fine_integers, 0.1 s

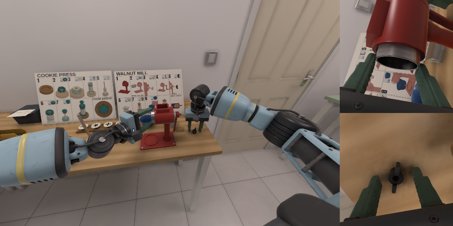R 592 -311 22, -1 -1 -100, 38 93 -1, 46. L 608 -83 149, 56 -82 -8, -12 1 -99, 58. Base. Camera 204 -29 434, 78 -28 -55, -34 -94 0
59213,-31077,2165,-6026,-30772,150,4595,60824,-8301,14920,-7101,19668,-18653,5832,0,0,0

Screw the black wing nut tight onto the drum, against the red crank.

59173,-31179,1630,-6025,-30783,128,4595,60687,-8668,14932,-7032,19716,-18726,4834,-4,-11,-3
